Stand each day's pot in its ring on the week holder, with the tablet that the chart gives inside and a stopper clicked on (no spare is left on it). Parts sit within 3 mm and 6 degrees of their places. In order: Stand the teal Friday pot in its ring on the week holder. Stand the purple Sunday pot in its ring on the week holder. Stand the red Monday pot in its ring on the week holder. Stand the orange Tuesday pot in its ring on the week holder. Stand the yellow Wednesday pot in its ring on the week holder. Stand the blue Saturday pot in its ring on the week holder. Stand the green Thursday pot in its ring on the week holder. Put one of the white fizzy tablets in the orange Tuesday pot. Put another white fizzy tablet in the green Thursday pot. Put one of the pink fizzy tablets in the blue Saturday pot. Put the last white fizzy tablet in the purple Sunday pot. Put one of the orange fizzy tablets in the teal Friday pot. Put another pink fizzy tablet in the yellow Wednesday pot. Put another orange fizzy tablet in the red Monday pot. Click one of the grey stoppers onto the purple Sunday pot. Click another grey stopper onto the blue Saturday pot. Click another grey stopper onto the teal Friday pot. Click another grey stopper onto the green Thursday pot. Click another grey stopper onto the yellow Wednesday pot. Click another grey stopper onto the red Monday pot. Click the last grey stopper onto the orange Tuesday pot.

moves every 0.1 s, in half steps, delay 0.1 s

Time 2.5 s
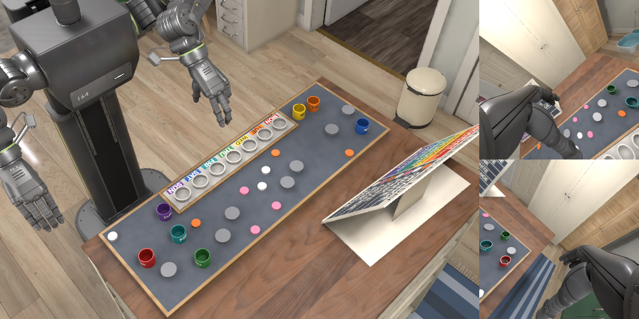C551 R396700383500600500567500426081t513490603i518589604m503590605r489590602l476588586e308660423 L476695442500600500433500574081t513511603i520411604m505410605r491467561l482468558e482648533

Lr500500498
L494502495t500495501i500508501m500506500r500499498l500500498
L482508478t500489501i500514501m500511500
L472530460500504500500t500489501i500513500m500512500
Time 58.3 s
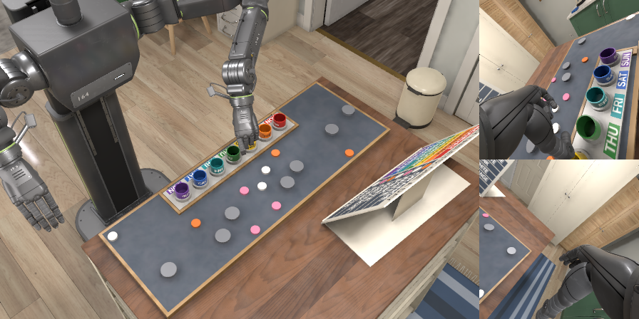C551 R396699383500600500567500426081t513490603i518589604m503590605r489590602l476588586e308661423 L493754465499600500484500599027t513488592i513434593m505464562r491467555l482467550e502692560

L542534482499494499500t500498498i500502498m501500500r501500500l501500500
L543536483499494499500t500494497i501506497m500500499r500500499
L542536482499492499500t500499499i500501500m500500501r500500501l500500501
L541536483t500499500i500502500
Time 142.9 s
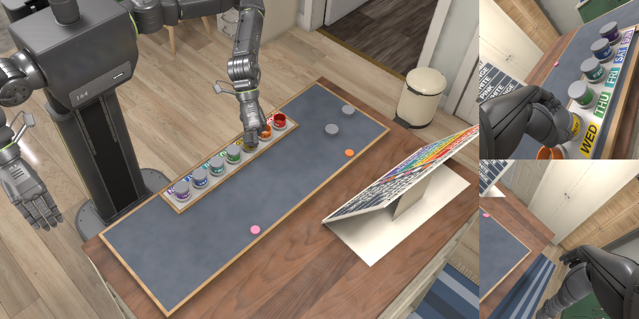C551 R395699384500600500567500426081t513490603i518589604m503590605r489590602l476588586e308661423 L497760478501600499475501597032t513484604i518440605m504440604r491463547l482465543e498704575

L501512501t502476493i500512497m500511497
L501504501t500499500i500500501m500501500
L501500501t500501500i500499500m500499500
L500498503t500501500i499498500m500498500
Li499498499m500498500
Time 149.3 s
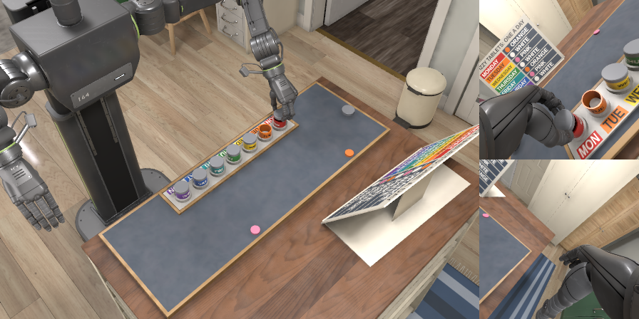C551 R396699383500600500567500426081t513490603i518589604m503590605r489590602l476588586e308661423 L521757499500600500442500582034t513485604i520439606m505439605r491464547l482465542e489702591

L497514500
L499514501
L499512501
hold
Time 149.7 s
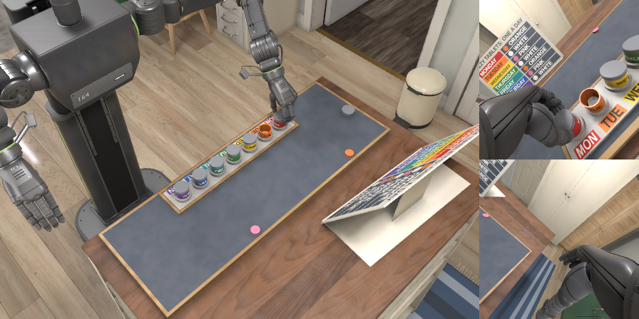C551 R396699383500600500567500426081t513490603i518589604m503590605r489590602l476588586e308661423 L521759499500600500442500582034t513485604i520439605m505439605r491464547l482465542e490703590

Lt500486497i499507498m500507498
Lt501484497i499508498
Lt501482496i499509498m500508498
hold
hold
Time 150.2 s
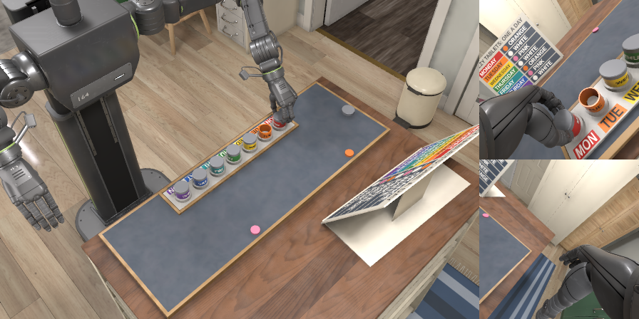C551 R396699383500600500567500426081t513490603i518589604m503590605r489590602l476588586e308661423 L520760499500600500442500582033t513485604i520439605m505439605r491464547l482465543e490703590

L499508501t502471491i498514496m500514495r500500501l500500501
L499510501t504459482i498521493m500520492
L499516501t505458481i498522493m500521492
L500520503t505457480i497523492m499522491r500500499
L499524501l500500499
L500528503
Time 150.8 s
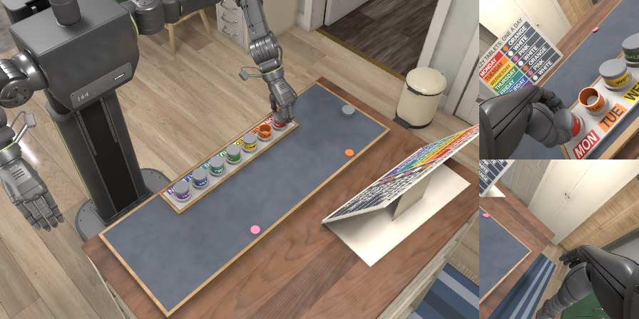C551 R396699383500600500567500426081t513490603i518589604m503590605r489590602l476588586e309661423 L520760499500600499442501582031t512483604i521440605m505439604r491464547l481465543e490703590

L500528503
hold
hold
hold
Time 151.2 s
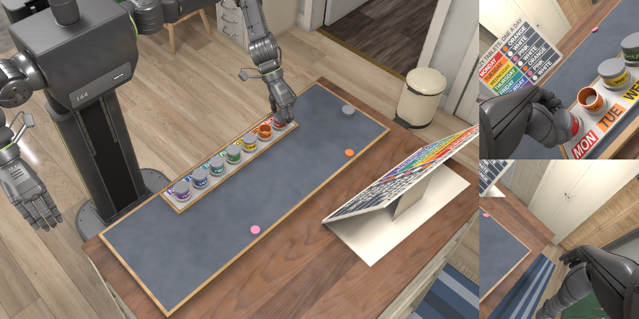C551 R395699383500600500567500426081t513490603i518589604m503590605r489590602l476588586e309661423 L520761499501600499442501582031t512484604i520441605m503440604r491464547l481465542e490703590

L503514503t504466487i498517495m501516494
L502504504t501488498i499506499m500506499
L503500503t500501500i500499500m500500501
L500500503m500499500
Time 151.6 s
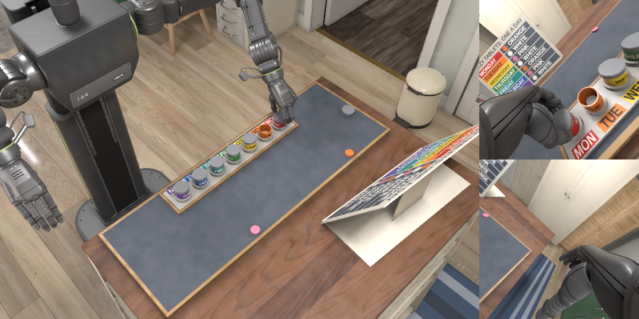C551 R396700383500600500567500426081t513490603i518589604m503590605r489590602l476588586e309661423 L520760499500600500442500582034t512486604i520440605m504439604r491464547l481465542e490703590

L500498503t500501500i500498500m500498500
Lt500501500i500498500m500498500
L497492503t500505499i500494500m500494500r500500501l500500501
L499490501t501508500i500489501m501489501r500502503l501502502
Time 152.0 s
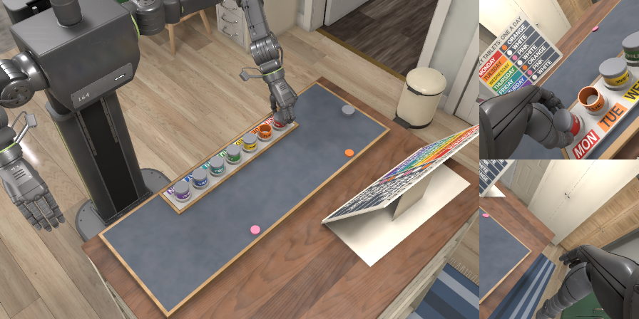C551 R396699383500600500567500426081t513490603i518589604m503590605r489590602l476588586e308661423 L521760499500600500442500582040t512489604i520436605m504436604r491464547l481465543e490703590

L500478503t501506500i500492500m501492500r500501505l501501503
L507466504t500502500i500497500m501497500r500501503l501502503
L531460510t500499500r500500502l501501504
L561464517r500500502
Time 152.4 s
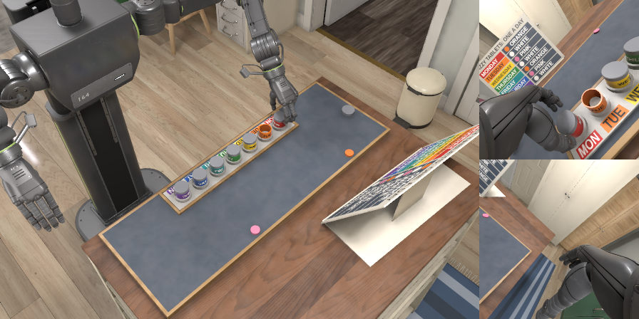C551 R396699383500600500567500426081t513490603i518589604m503590605r489590602l476588586e308661423 L522756500500600500442500582052t512494604i520429605m505429605r491466551l482468547e489702591

L593480524
L613500529r500500502l500499502
L623516533r500500502l500500501
L627524535l500500501e523502467
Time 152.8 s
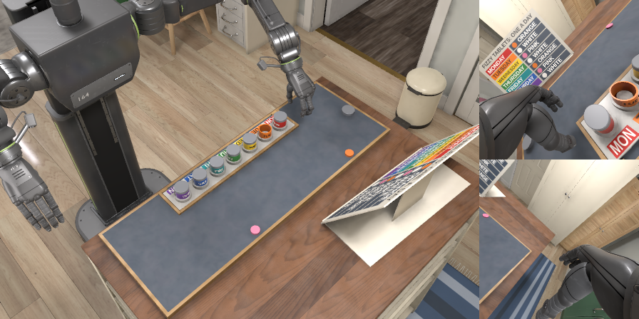C551 R396699383500600500567500426081t513490603i518589604m503590605r489590602l476588586e308661423 L538755503499600500442499582052t512493604i520429605m505429605r491466554l482467549e491702589

L627528535500498497500r500500502l500500501e527502457
L627530535r500500501e530502448
L624530535
L620528533
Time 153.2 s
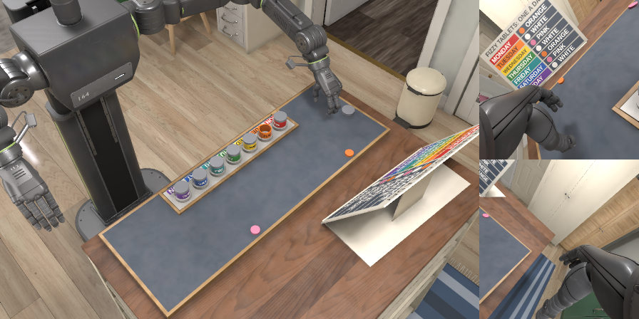C551 R396699383500600500567500426081t513490603i518589604m503590605r489590602l476588586e308661423 L558760509499600500442500582052t512493604i520429605m505429605r491466555l482467550e495703581

L604526530
L583524523
L551518516
hold
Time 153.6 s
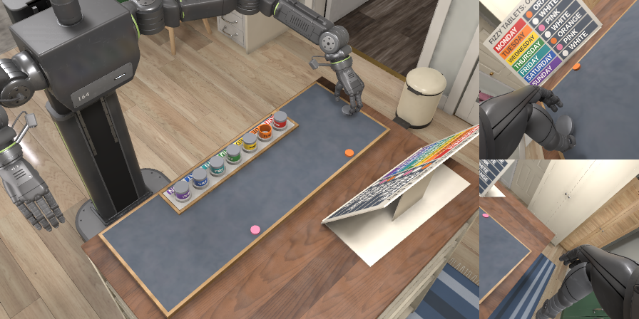C551 R396699383500600500567500426081t513490603i518589604m503590605r489590602l476588586e308661423 L573764513499600500442500581052t512493604i520429605m505429605r491466555l482467550e499705572

hold
hold
hold
hold
L500510500t500496500i500503500m500502500
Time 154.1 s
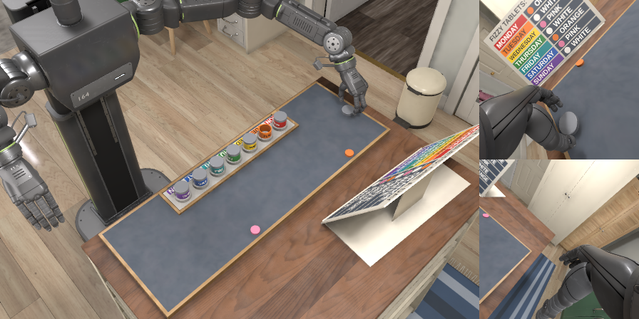C551 R396699383500600500567500426081t513490603i518589604m503590605r489590602l476588586e308661423 L574764513500600500442500581052t512493604i520429605m505429605r491466555l482467550e499706571

L500520500t500494500i500506500m500505500
L500524500t500494500
L500522500t500495500i500505500m501504500
Lt500496500i500505500m501504500
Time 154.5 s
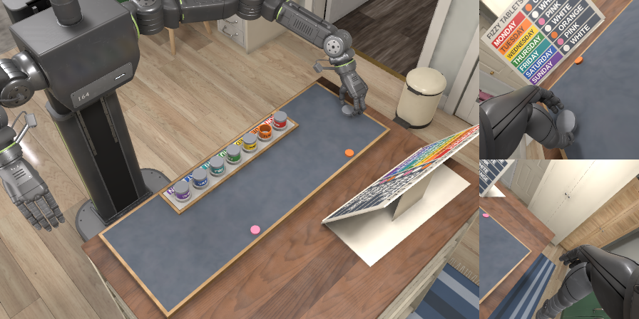C551 R396699383500600500567500426081t513490603i518589604m503590605r489590602l476588586e308661423 L574768513500600500442500581040t513487604i520435605m505434605r491466555l482467550e500707569

Lt500496500i500505500m500504500
Lt500501500i500499500m500504500
L496498499m500504500
L487492496t500498500i499502500m500501500
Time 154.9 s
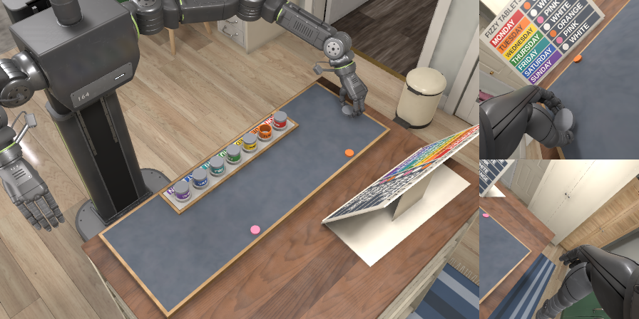C551 R396699383500600500567500426081t513490603i518589604m503590605r489590602l476588586e308661423 L574768513500600500442500581038t512487604i520436605m505438605r491466555l482467550e500708569

L471484492t501489499i499506500m500502500r500500499l500500499
L443474482t501488498i499506499m500502499r500500497l501500498
L416466473t501491499
L390460462t501490499i500506499m500504499r500500498l501499498
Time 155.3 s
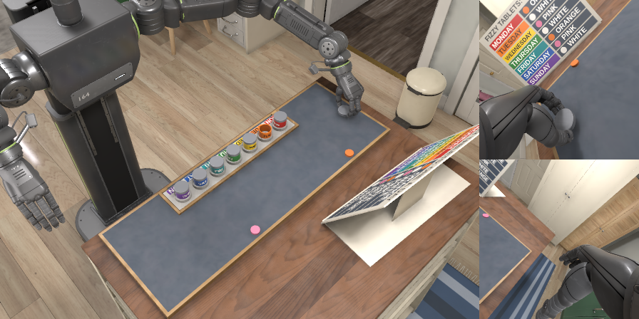C551 R396699383500600500567500426081t513490603i518589604m503590605r489590602l476588586e308661423 L568766511500600500442500581035t513484604i520437605m505438605r491466553l482467548e498705575

L374456455t501489498i500507499m500505499r500500498l501500498
L366454450t501487498i499508499m500506499r500500498l500500498
L363454450t501485497i499509498m499507498r500500498l500500498
L363452450t501483496r500500498l500500498
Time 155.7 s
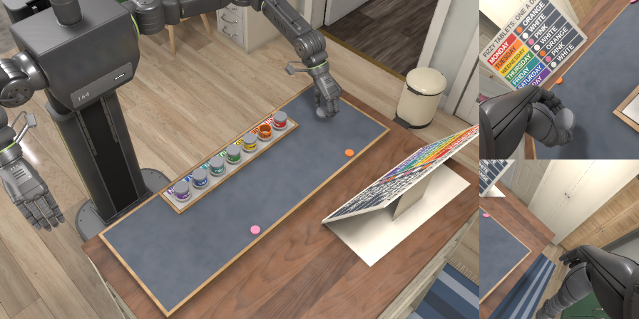C551 R396699383500600500567500426081t513490603i518589604m503590605r489590602l476588586e308661423 L548759503501600500442500581034t513484604i520438605m505438605r492466551l482467546e494703583

L361452452i499509498r500500498
L360454450m500507498r500499498l500499498
L361462452r500499498
L370482454
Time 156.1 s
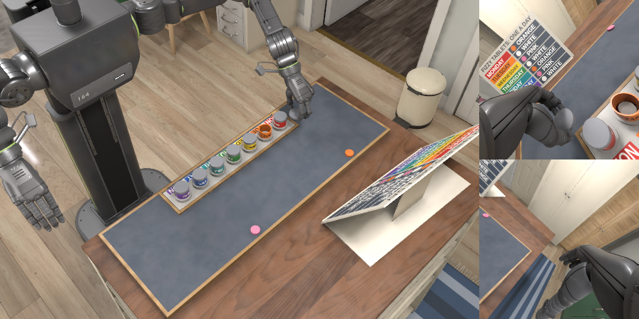C551 R396699383500600500567500426081t513490603i518589604m503590605r489590602l476588586e308661423 L527752495501600500442500581034t512484604i520438605m505438605r492465548l482466544e492702586

L384506459
L413526470e514502477
L440536482e512502478
L466530490
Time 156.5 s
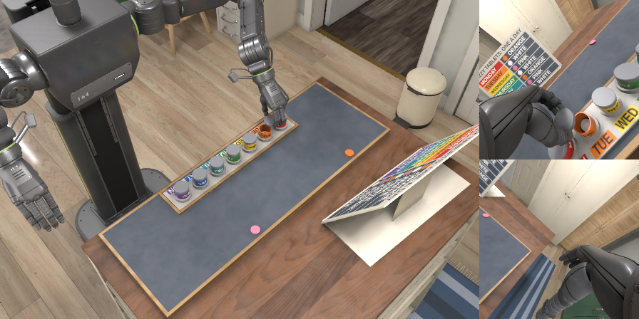C551 R396699383500600500567500426081t513490603i518589604m503590605r489590602l476588586e308661423 L512755489501600500442500581034t512484604i520438605m505438605r492465548l482466543e494702584

hold
hold
hold
hold
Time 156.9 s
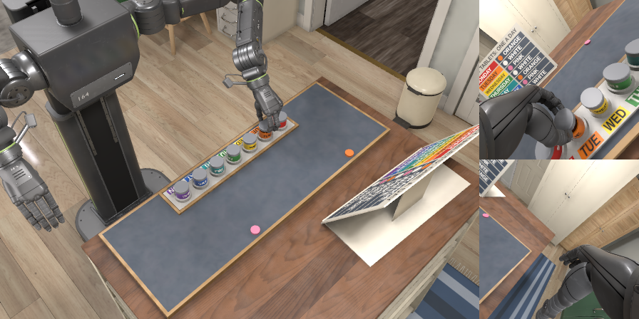C551 R396699383500600500567500426081t513490603i518589604m503590605r489590602l476588586e308661423 L510757488500600500442500581034t512484604i520438605m505438605r492465548l482466543e494702583

L499502504
L499506504
L499510504
L499514504
L499514501
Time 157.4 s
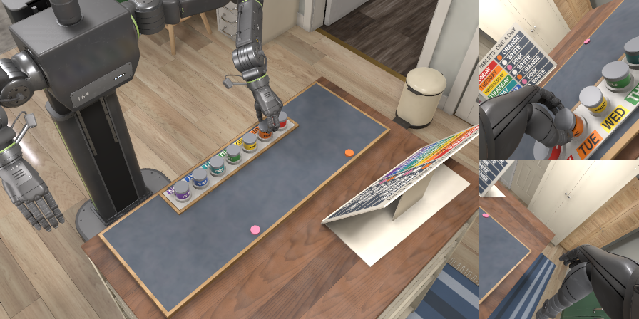C551 R396699383500600500567500426081t513490603i518589604m503590605r489590602l476588586e308661423 L510758489500600500442500581034t512484604i520438605m505438605r492465548l482466543e494703583

L499512501
L499508501
hold
hold
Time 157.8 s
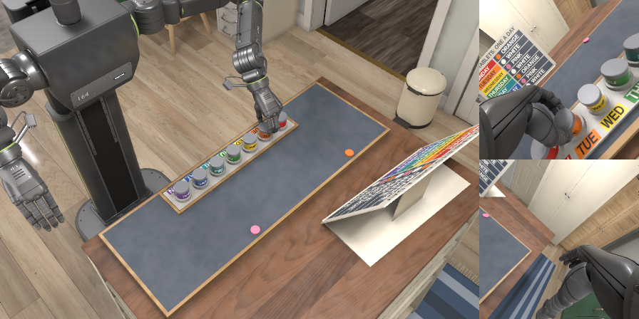C551 R396699383500600500567500426081t513490603i518589604m503590605r489590602l476588586e308661423 L509759489500600500442500581033t512484604i520438605m505439605r492465548l482466543e494703583

hold
L499506501t502472492i499515497m500512496r500499500l500499500
L499510501t505459482i498522493m500519492
L499516501t505459481
L499520501t506457480i497524492m499521492r500499499
L500524503l500500499
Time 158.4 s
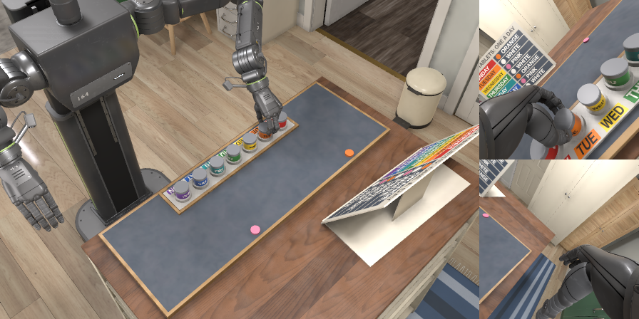C551 R396699383500600500567500426081t513490603i518589604m503590605r489590602l476588586e308661423 L509760489500600500442501581032t511483604i521439605m506439604r492464548l482465543e494703583

L500526503
hold
L501526501
hold
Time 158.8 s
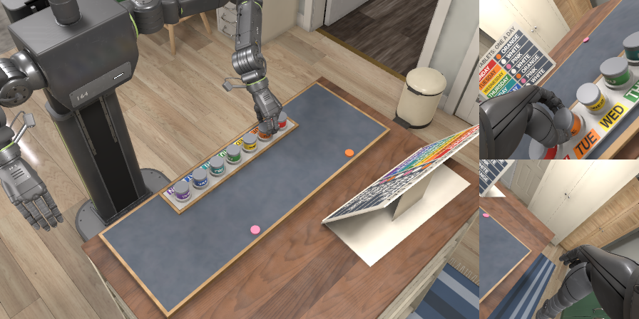C551 R396699383500600500567500426081t513490603i518589604m503590605r489590602l476588586e309661423 L509760489501600499442501581031t510483604i521439605m506439604r492464547l481465543e494703583

hold
L500524503
hold
L500522503t505466487i497517495m499516495
L500512503t502488498i499506499m499506499
L500504503t500501500i500499500m500500501
L500500503m500499500
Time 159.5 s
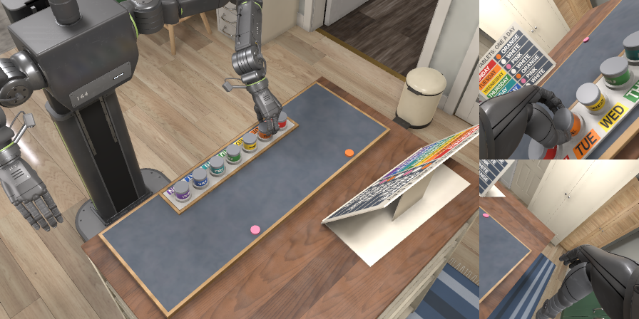C551 R396700383500600500567500426081t513490603i518589604m503590605r489590602l476588586e308661423 L509761489501600499442501581033t510484604i521439605m506439604r492464547l481465543e494703583

L500496503t500501500i500498500m501498500
Lt501501500i500498500m500498500
L497492503t501505499i500494500m500494500r500501501l500500501
L499492501t502510500i500489501m500489501
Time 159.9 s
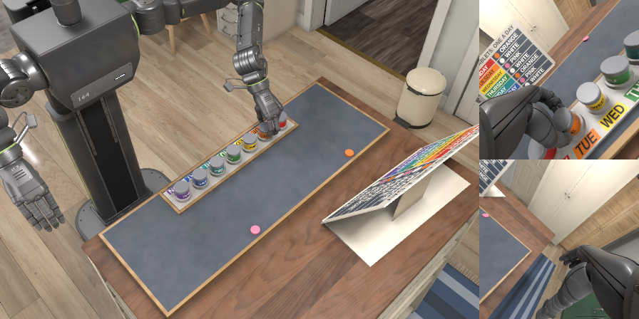C551 R396699383500600500567500426081t513490603i518589604m503590605r489590602l476588586e308661423 L510761489500600500442500581038t510487604i521436605m506436604r492464547l481465543e494703583

L499490501t502513500i499485501m500485501r500502505l500501503
L499476501t502512500i499487500m499486500r500501504l501502505
L503460503500498500500t501507500i499493500m499492500
L527442506500484500500i500499500m499498500r500500502l500500503
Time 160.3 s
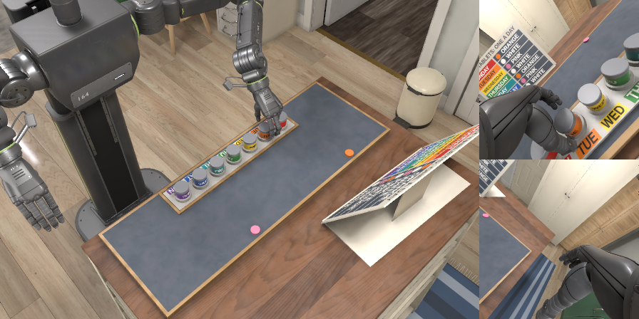C551 R396699383500600500567500426081t513490603i518589604m503590605r489590602l476588586e308661423 L510758489500600500442500581069t512501604i520420606m506420605r492466551l482467547e494703583

L556432514500470500500l500500501
L587426522500458500500i500501500m500501500r500500502l500500501
L607420527500454500500
L617422528500452500500r500500502l500500501
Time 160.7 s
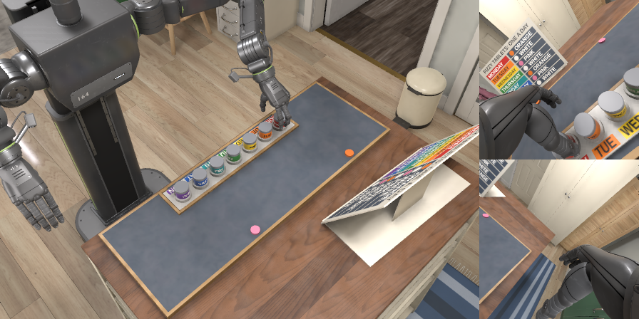C551 R396699383500600500567500426081t513490603i518589604m503590605r489590602l476588586e308661423 L519748491500600500430500571071t512503604i520420606m505419605r492466553l482467549e494701583

L618426529500450500500
L608438525500450500500
L594454523501452499500l501500501
L561472517501464499500e509488476
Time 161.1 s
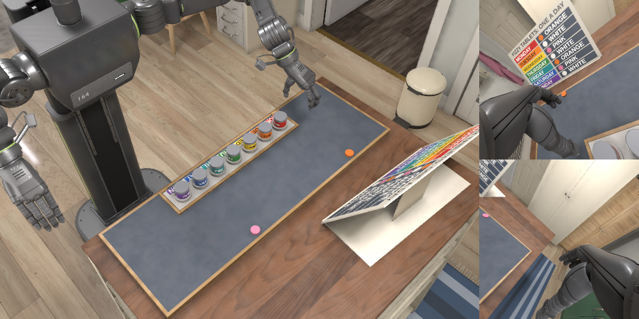C551 R396699383500600500567500426081t513490603i518589604m503590605r489590602l476588586e308661423 L537737495499600500414499550071t512503604i520420606m505419605r492466555l482467550e496699579

L534486510
hold
hold
hold
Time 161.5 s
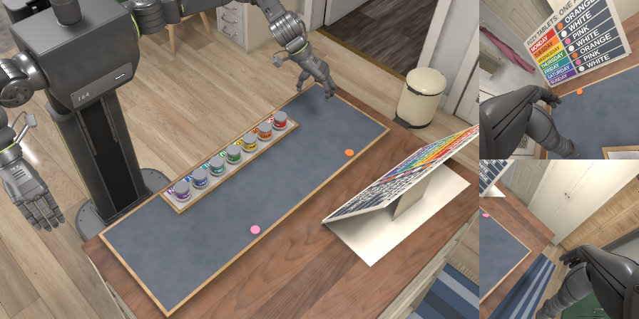C551 R396699383500600500567500426081t513490603i518589604m503590605r489590602l476588586e308661423 L543735497499600500408499539071t512503604i520420606m505419605r492466555l482467550e497698578

hold
hold
L497498500
hold
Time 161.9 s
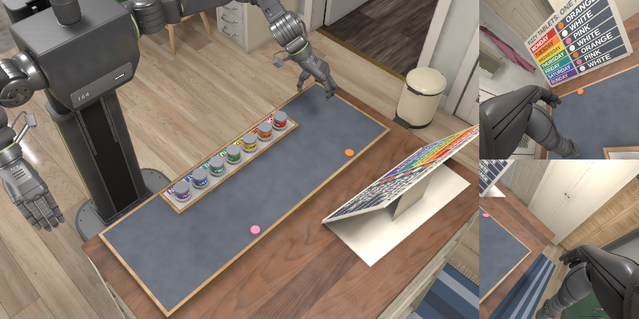C551 R396699383500600500567500426081t513490603i518589604m503590605r489590602l476588586e308661423 L543735497500600500408499539071t512503604i520420606m505419605r492466555l482467550e497698578

hold
hold
hold
hold
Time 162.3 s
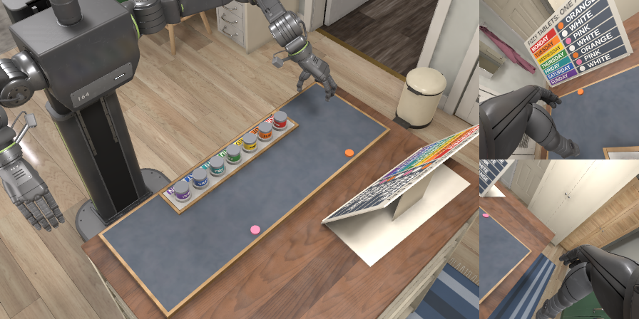C551 R396699383500600500567500426081t513490603i518589604m503590605r489590602l476588586e308661423 L543735497500600500408499539071t512503604i520420606m505419605r492466555l482467550e497698578

done
